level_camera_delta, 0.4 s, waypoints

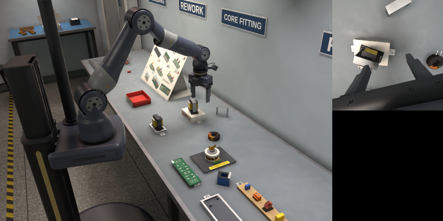R 133 640 1328, 0 100 0, 73 0 -68, 77. Base. Camera 771, -3 47 88, 100 6 0

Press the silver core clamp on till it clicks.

R609513534500480500500 B500500500
